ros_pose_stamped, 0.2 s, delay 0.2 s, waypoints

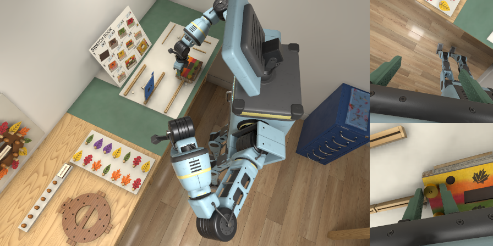R 378 -352 863, 0 0 -100, -28 -96 0, 32. L 283 319 1229, 0 0 -100, 0 -100 0, 110. Base. Camera 260 647 2120, 2 -46 -89, -98 -16 6
right_pose: {position: {x: 0.3778, y: -0.3523, z: 0.8632}, orientation: {x: 0.990, y: -0.144, z: 0.000, w: 0.002}}
right_gripper: {position: 0.0316}
left_pose: {position: {x: 0.2826, y: 0.3195, z: 1.2286}, orientation: {x: 1.000, y: 0.000, z: -0.002, w: 0.001}}
left_gripper: {position: 0.1100}
base: {forward: 0.0000, left: 0.0000, turn_left: 0.000}

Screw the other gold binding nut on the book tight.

right_pose: {position: {x: 0.3785, y: -0.3529, z: 0.8632}, orientation: {x: 0.986, y: 0.168, z: 0.000, w: 0.002}}
left_pose: {position: {x: 0.2824, y: 0.3196, z: 1.2285}, orientation: {x: 1.000, y: 0.000, z: 0.000, w: -0.001}}
